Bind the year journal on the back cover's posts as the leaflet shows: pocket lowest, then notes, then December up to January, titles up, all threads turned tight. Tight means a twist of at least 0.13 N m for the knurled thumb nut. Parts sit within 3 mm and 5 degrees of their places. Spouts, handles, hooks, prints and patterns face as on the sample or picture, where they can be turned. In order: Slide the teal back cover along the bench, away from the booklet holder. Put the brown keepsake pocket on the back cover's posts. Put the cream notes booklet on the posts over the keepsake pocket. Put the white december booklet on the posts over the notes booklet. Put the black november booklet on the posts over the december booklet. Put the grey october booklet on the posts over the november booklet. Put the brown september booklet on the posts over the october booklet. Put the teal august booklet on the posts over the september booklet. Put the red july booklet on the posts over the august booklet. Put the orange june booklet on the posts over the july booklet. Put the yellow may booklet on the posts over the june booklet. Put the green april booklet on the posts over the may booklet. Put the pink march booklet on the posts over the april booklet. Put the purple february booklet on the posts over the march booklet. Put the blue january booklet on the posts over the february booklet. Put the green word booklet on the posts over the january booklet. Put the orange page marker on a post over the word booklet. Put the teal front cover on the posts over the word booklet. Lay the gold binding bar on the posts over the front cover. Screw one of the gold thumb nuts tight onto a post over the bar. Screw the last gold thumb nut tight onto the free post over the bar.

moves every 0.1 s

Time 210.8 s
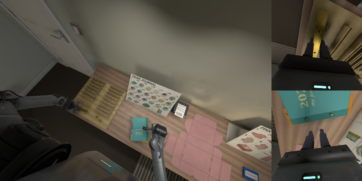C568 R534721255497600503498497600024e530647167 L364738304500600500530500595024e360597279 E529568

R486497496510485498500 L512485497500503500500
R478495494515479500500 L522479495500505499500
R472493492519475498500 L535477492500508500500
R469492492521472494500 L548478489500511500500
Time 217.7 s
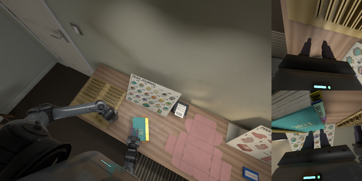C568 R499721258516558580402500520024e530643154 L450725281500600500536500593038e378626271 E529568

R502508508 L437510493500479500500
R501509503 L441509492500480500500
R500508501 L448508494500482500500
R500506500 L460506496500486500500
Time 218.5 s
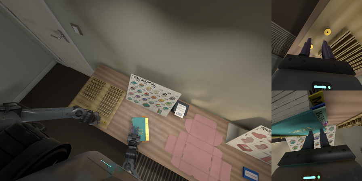C568 R499725261516558580402500520024e529645158 L417730277500600500496500600038e361606268 E529568

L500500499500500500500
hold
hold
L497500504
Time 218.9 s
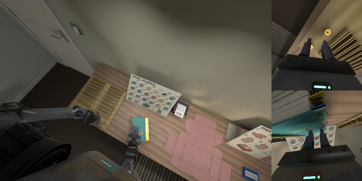C568 R499725261516558580402500520024e529645158 L416730277500600500496500600038e361606268 E529568

L492500508
L485500514
L481500517
L484500515
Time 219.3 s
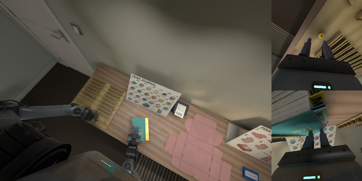C568 R499725261516558580402500520024e529645158 L411730282500600500496500600038e360603270 E529568

L490500510
L495500504
L498500501
hold
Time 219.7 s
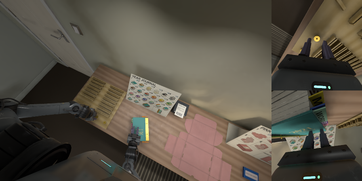C568 R499725261516558580402500520024e529645158 L408730285500600500496500600038e359602271 E529568

hold
L500503500
L500506500
L500511499
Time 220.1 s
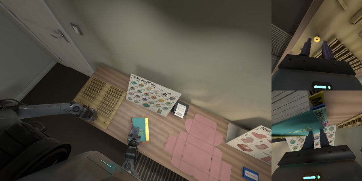C568 R499725261516558580402500520024e529645158 L408732285500600500497500600038e360603271 E529568

L500515500
L501517500
L501516500
L500512499
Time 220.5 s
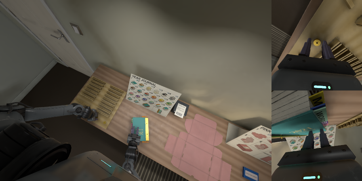C568 R499725261516558580402500520024e529645158 L408739285500600500496500600038e362609269 E529568

L500508500
hold
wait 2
L499500499500500500462
hold
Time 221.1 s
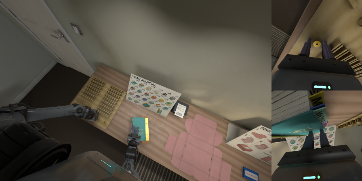C568 R499725261516558580402500520024e529645158 L408740285500600500497500600038e363610268 E529568

L500500500
hold
hold
hold
hold
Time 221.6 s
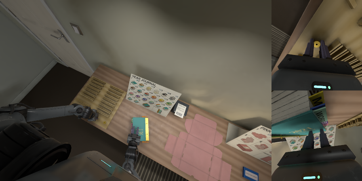C568 R499725261516558580402500520024e529645158 L408740285500600500497500600023e363610268 E529568

L500497500
L502493500
L507486500500498500500
L514480500500495500500
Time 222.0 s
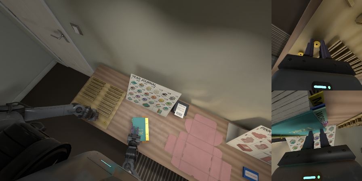C568 R499725261516558580402500520024e529645158 L410736285500600500494500600023e362608269 E529568

L527477499500491500500
L540478499500488500500
L551483499500485500500
L558488499500482500500
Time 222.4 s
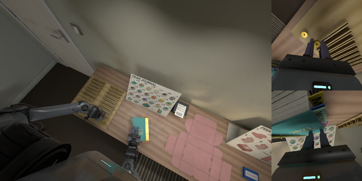C568 R499725261516558580402500520024e529645158 L429727284500600500474500597023e365612268 E529568

L560491498500481500500
L561492499500481500500
L561492499499481500500
L561492499499481500500
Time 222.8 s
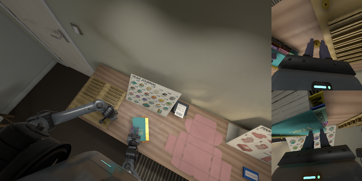C568 R499725261516558580402500520024e529645158 L456723284500600500447500585023e381631263 E529568

L561493499500481500500
L560493499500481500500
L560492499500481500500
L561492499500481500500
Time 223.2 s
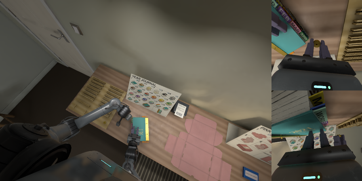C568 R499725261516558580402500520024e529645158 L483720284500600500425500566023e407645256 E529568

L560493498500481500500
L558493496500482500500
L551495491501483500500
L544498485501484500500
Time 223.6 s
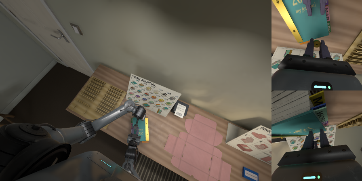C568 R499725261516558580402500520024e529645158 L507718281500600500410500543023e429649253 E529568

L534501478500486500500
L528503472500487499500
L524505468500487499500
L523505468500488500500
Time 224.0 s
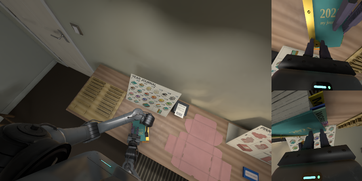C568 R499725261516558580402500520024e529645158 L520719268500600500403500524023e436648253 E529568

L523505468500488500500
L522505468500488500500
L520505471500489499500
L518504476500491499500
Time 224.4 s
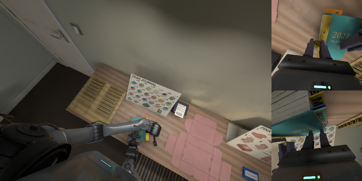C568 R499725261516558580402500520024e529645158 L529722255500600500400500506023e442648252 E529568

L512502483500494500500
L507501489500496500500
L503501495
hold
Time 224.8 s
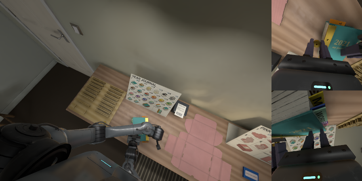C568 R499725261516558580402500520024e529645158 L532722251500600500400500501023e445647251 E529568

hold
L500504500
L500509500
L499511500e503498507
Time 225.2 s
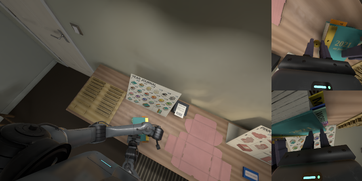C568 R499725261516558580402500520024e529645158 L532725251500600500400500501023e446647252 E529568

Re502501503 L499510500
L498506500
L498501500
L498500500
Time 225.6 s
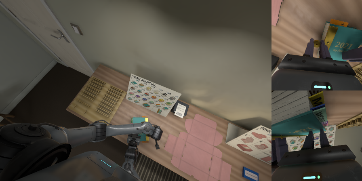C568 R499725261516558580402500520024e530645158 L531727251500600500400500501023e446647253 E529568

L498500500
hold
L498500500
hold
